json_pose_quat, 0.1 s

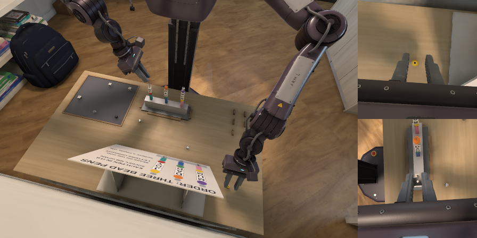R 337 -72 265, -2 50 -87, 100 4 0, 13. L 643 346 122, 50 0 -87, -1 -100 0, 28. Base. Camera 799 142 786, -50 -7 -86, -22 97 5
{"right": {"position": [0.337, -0.072, 0.265], "rotation": [0.186, -0.670, -0.696, -0.178], "gripper": 0.013}, "left": {"position": [0.643, 0.346, 0.122], "rotation": [0.000, 0.966, -0.003, 0.257], "gripper": 0.028}, "base": [0.000, 0.000, 0.000]}

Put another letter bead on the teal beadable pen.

{"right": {"position": [0.336, -0.072, 0.265], "gripper": 0.000}, "left": {"position": [0.643, 0.347, 0.117], "rotation": [-0.002, 0.966, -0.003, 0.259]}}
